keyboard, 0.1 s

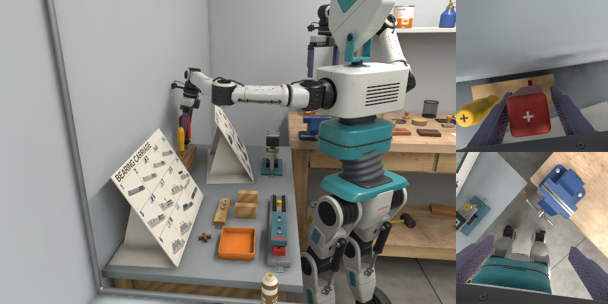R 421 236 1648, 0 100 0, 89 0 46, 128. L -202 474 1554, -20 98 2, 13 0 99, 64. Base. Camera 623, -1 34 94, 100 2 0

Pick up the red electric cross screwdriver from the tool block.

L> f1
